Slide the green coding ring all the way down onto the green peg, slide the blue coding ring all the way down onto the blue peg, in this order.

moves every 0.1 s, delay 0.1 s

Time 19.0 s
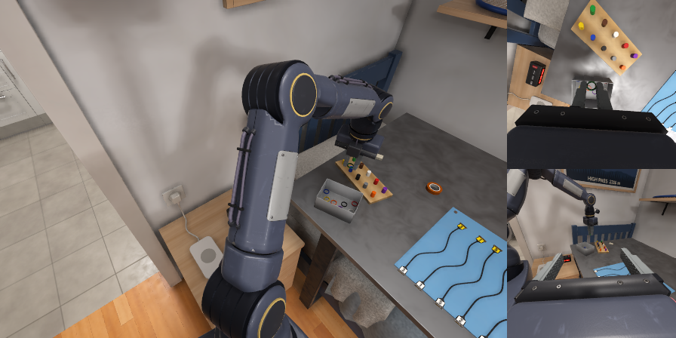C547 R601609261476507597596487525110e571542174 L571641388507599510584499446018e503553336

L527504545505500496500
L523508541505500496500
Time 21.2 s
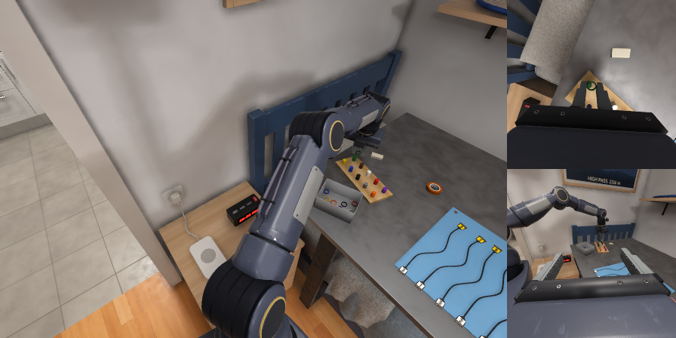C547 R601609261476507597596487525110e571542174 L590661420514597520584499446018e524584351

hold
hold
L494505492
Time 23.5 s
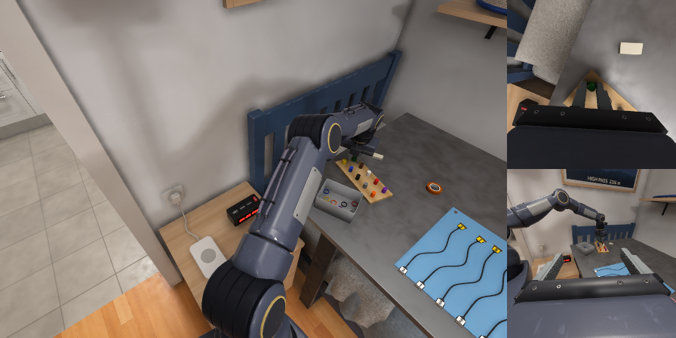C547 R600609261476507597596487525110e571542174 L589669420514597520584499446018e524586352

L497502494
hold
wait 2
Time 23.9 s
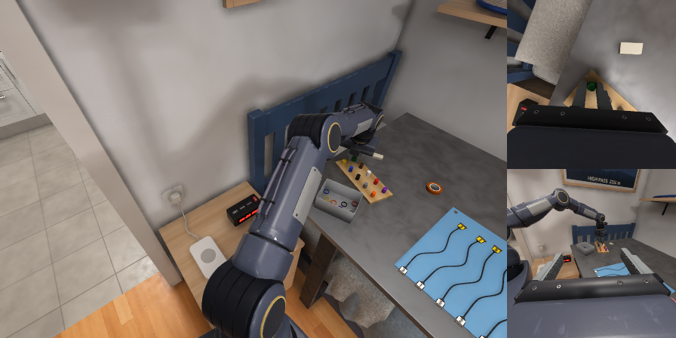C547 R600609261476507597596487525110e571542174 L589669420514597520584499446018e523586352

L497501494
L497498494
L496497494
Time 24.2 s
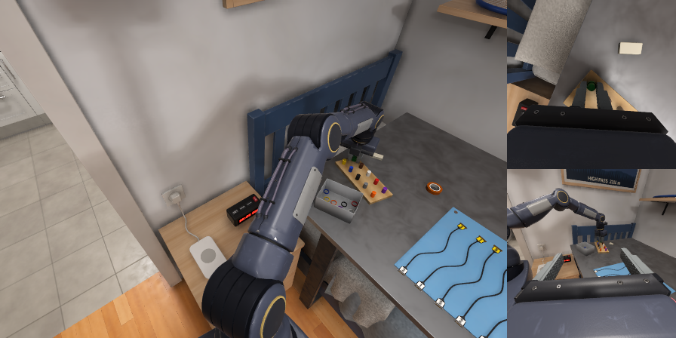C547 R600609261476507597596487525110e571542174 L589668420514597520584499446018e523585352

L496497494
L496497494499501501500
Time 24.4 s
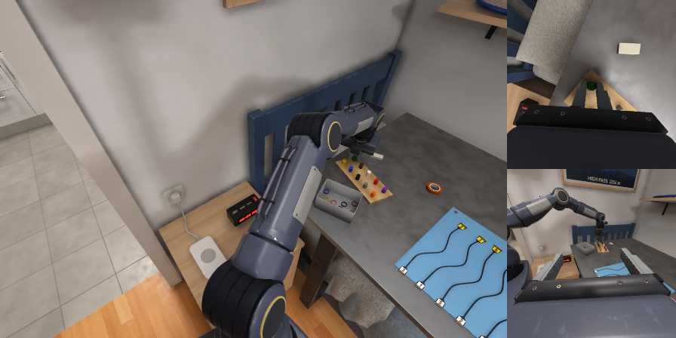C547 R600609261476507597596487525110e571542174 L589668420514597520584499446018e523585352

L497496494
L497498494
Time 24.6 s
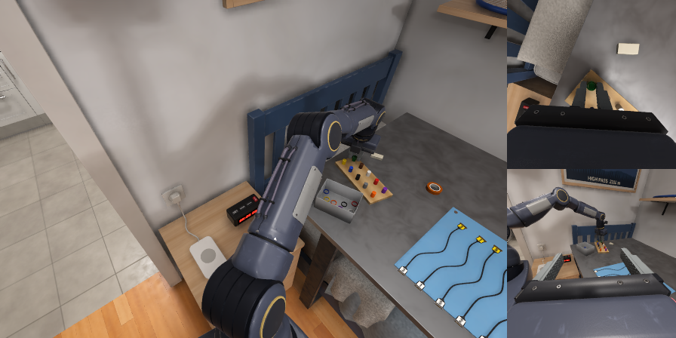C547 R600609261476507597596487525110e571542174 L589666420514597519584499446018e523584352

L496500494
L496503494
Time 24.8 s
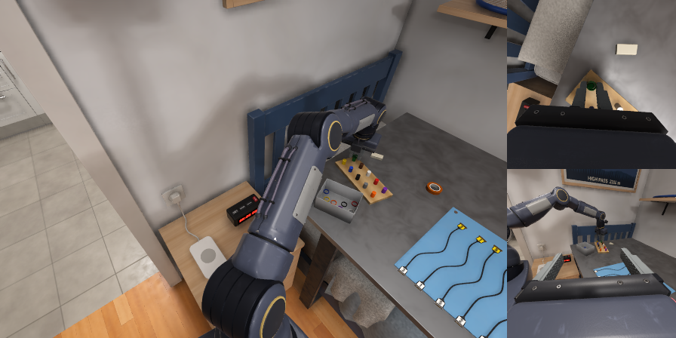C547 R600609261476507597596487525110e571542174 L589665420514597519584499446018e523584352

L496506494
L497508494
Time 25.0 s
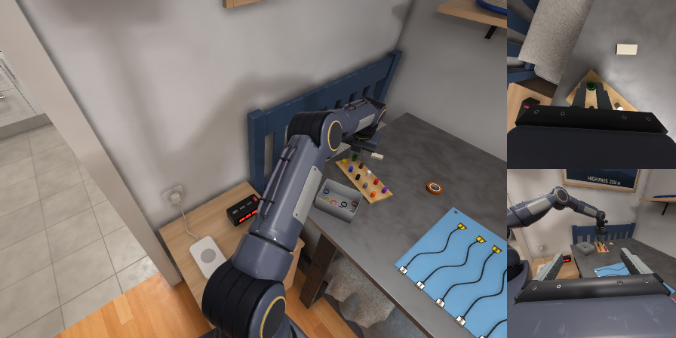C547 R600609261476507597596487525110e571542174 L589665420514597519584499446018e523584352

L497508494
L496508494
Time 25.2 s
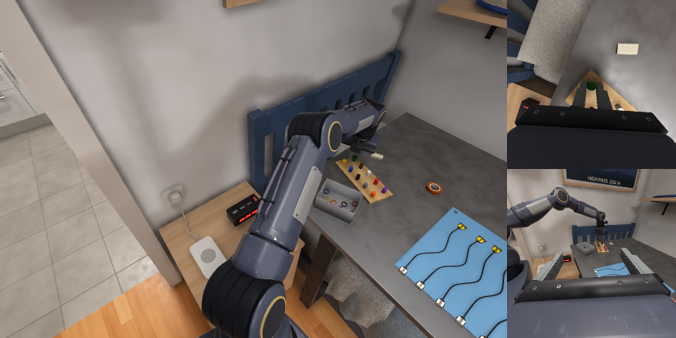C547 R600609261476507597596487525110e571542174 L589666420514597519584499446018e523585352

L496508494
L496508494
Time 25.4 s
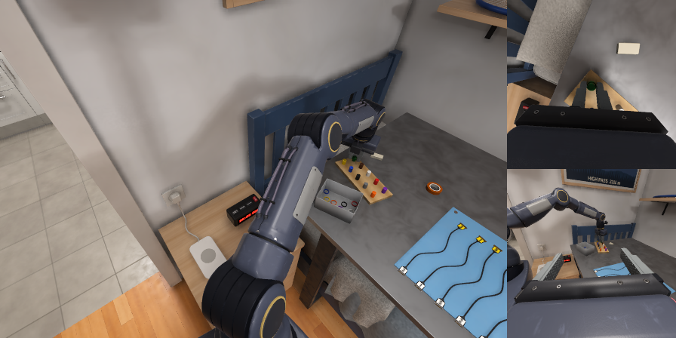C547 R600609261476507597596487525110e571542174 L589668420514597519584499446018e523585352

L497507494
L497508494
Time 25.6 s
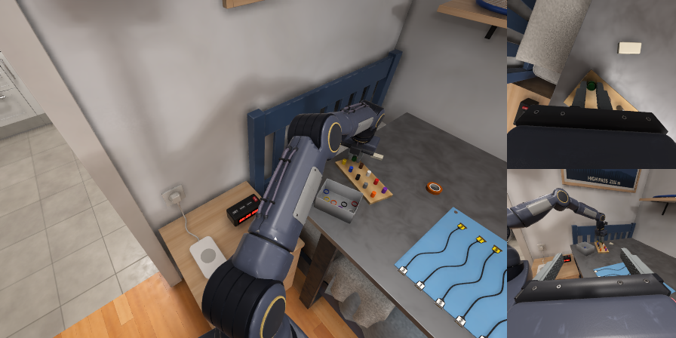C547 R600609261476507597596487525110e571542174 L589669420514597519584499446018e524586352

hold
L496504494
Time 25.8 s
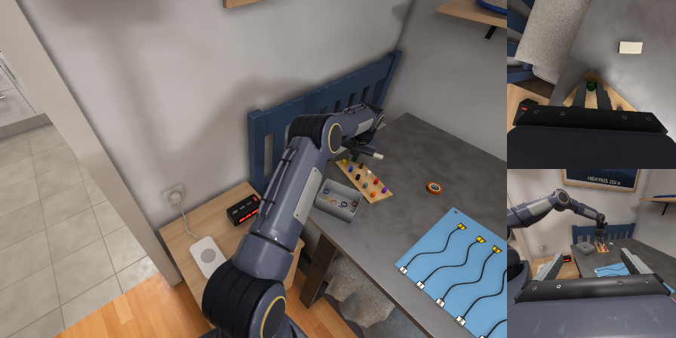C547 R600609261476507597596487525110e571542174 L589669420514597519584499446018e524586352

hold
L496504494
L496504494499500500510
L496504494499500500509
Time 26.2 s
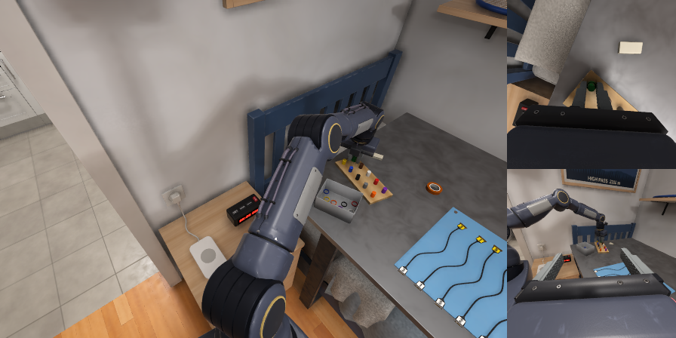C547 R600609262476507597596487525110e571542174 L589669420514597519584499446018e524586352

hold
hold
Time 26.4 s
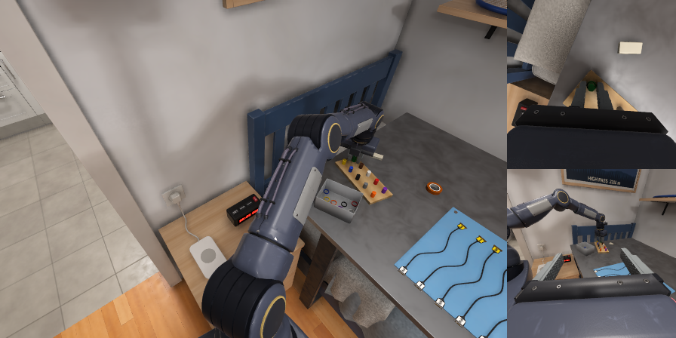C547 R600609262476507597596487525110e571542174 L589669420514597519584498446028e524586352

hold
R499500499 L496498495
L496487495
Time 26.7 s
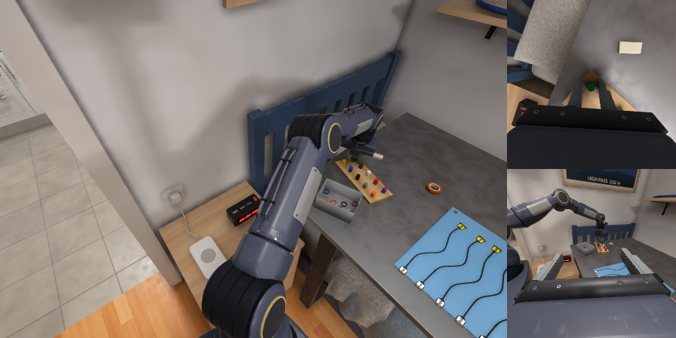C547 R600609262476507597596487525110e571542174 L589669420514597519584498446028e524586352

L495474493
L492466489500500500500
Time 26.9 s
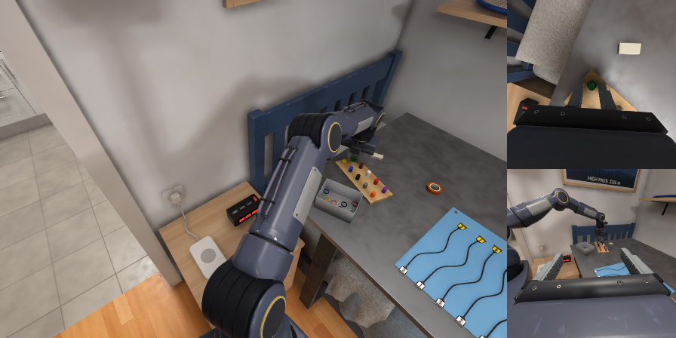C547 R600609262476507597596487525110e571542174 L589665420514597519584498446027e522583351

L485471479
L476484468
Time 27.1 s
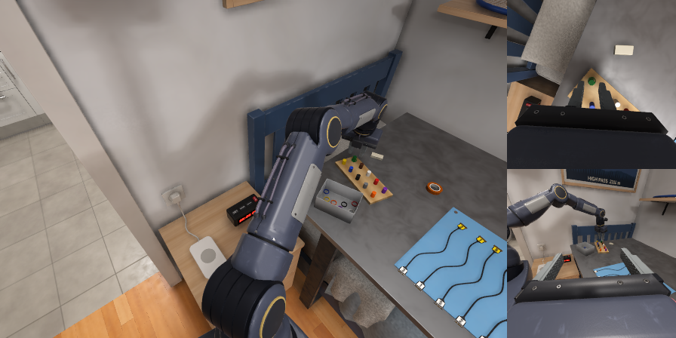C547 R600609262476507597596487525110e571542174 L587657418514597520585498447027e519575349

L470492462
L468496460499500500500
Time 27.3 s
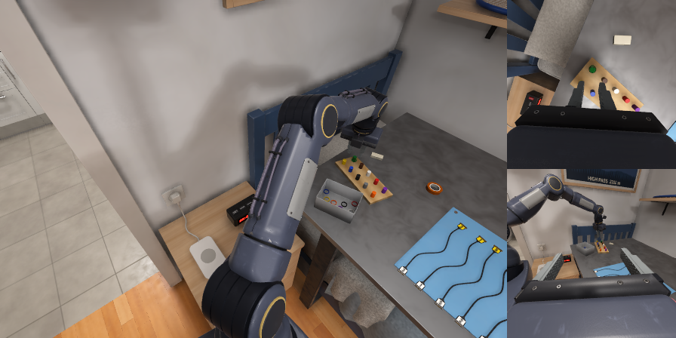C547 R600609262476507597596487525110e571542174 L581654410514597519584499446027e513565345

L468498459
L467498459498500501500
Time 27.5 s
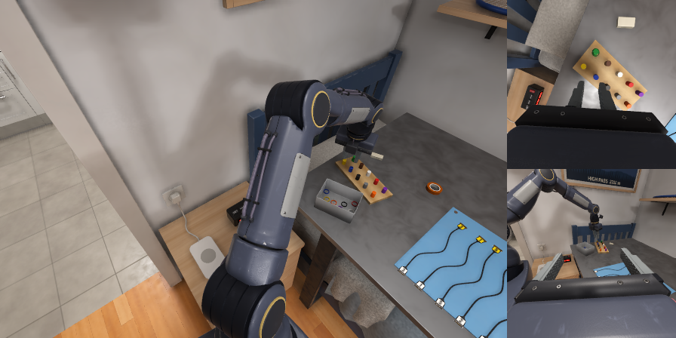C547 R600609262476507597596487525110e571542174 L576654404514597519584498446027e510562343

L469498461
L471499464
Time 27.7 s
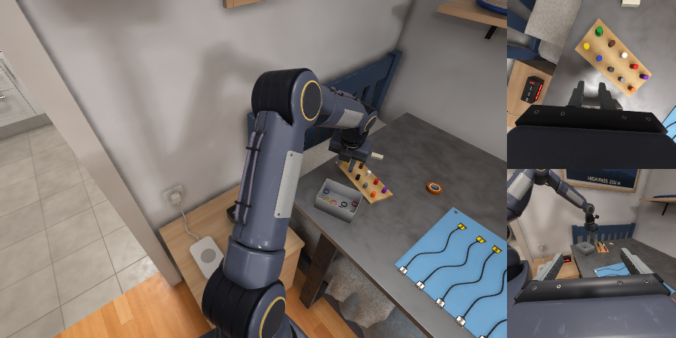C547 R600609262476507597596487525110e571542174 L569653395514597518584498446027e504555338

L476499471499500500500
L484499481
